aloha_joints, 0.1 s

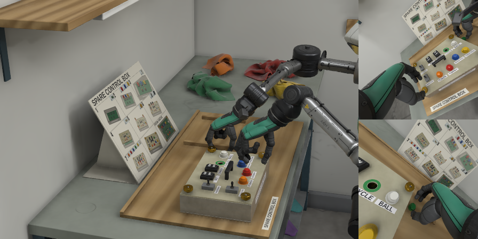R joints 108 10 -96 86 58 -77 80, 582 78 60, 0 -1 -100, 100 1 0, 33, tips 15 23 125, 23 71 125, 6 71 126, -10 40 66, -21 39 60. L joints 148 102 -107 131 83 -84 30, 419 359 185, 0 0 -100, -100 0 0, 30, tips 15 -24 124, 24 -69 126, 6 -69 125, -10 -40 66, -21 -39 59. Torso joints 170. Base. Camera 162 1782 898, 29 -88 -38, -95 -31 -2
[2.589, 1.777, -1.875, 2.294, 1.447, -1.474, 0.524, 0.31, 0.015, -0.024, 0.124, 0.024, -0.069, 0.126, 0.006, -0.069, 0.125, -0.010, -0.040, 0.066, -0.021, -0.039, 0.059, 1.878, 0.182, -1.679, 1.501, 1.021, -1.347, 1.405, 0.35, 0.015, 0.023, 0.125, 0.023, 0.071, 0.125, 0.006, 0.071, 0.126, -0.010, 0.040, 0.066, -0.021, 0.039, 0.060, 0.170, 0.000, 0.000, 0.000]

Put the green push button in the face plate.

[2.589, 1.777, -1.875, 2.294, 1.447, -1.474, 0.524, 0.31, 0.015, -0.025, 0.125, 0.024, -0.070, 0.126, 0.006, -0.069, 0.126, -0.011, -0.040, 0.066, -0.021, -0.039, 0.059, 1.871, 0.182, -1.683, 1.503, 1.013, -1.344, 1.411, 0.35, 0.015, 0.023, 0.125, 0.023, 0.071, 0.125, 0.006, 0.071, 0.126, -0.010, 0.040, 0.067, -0.021, 0.039, 0.060, 0.170, 0.000, 0.000, 0.000]
